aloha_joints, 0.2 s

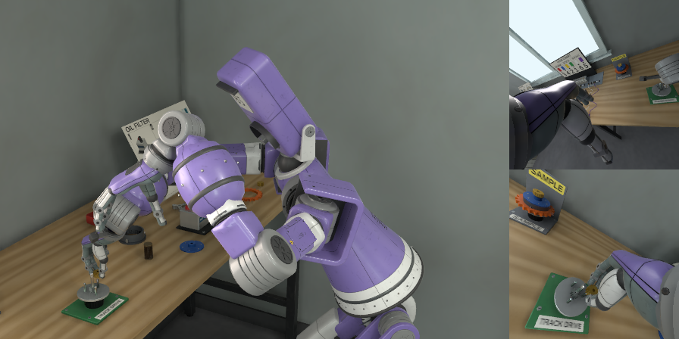R joints 123 4 -98 73 60 -98 114, 604 9 94, 0 0 -100, 70 -71 0, 17, tips 14 29 124, 23 60 125, 6 62 125, -10 43 56. L joints 135 67 -55 108 86 -105 38, 463 308 380, 0 0 -100, -100 0 0, 96, tips 15 12 123, 21 -106 124, 4 -106 125, -13 -107 122. Torso joints 360. Base. Camera 297 1460 933, -6 -93 -36, -100 6 1
[2.358, 1.174, -0.960, 1.889, 1.495, -1.836, 0.659, 1.00, 0.015, 0.012, 0.123, 0.021, -0.106, 0.124, 0.004, -0.106, 0.125, -0.013, -0.107, 0.122, 2.142, 0.063, -1.717, 1.275, 1.053, -1.716, 1.995, 0.18, 0.014, 0.029, 0.124, 0.023, 0.060, 0.125, 0.006, 0.062, 0.125, -0.010, 0.043, 0.056, 0.360, 0.000, 0.000, 0.000]

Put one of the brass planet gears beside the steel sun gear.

[2.358, 1.173, -0.961, 1.889, 1.495, -1.837, 0.660, 1.00, 0.015, 0.012, 0.123, 0.021, -0.106, 0.124, 0.004, -0.106, 0.125, -0.013, -0.107, 0.122, 2.127, 0.034, -1.715, 1.224, 1.054, -1.732, 2.023, 0.02, 0.015, 0.045, 0.120, 0.022, 0.054, 0.123, 0.006, 0.054, 0.121, -0.010, 0.043, 0.056, 0.360, 0.000, 0.000, 0.000]
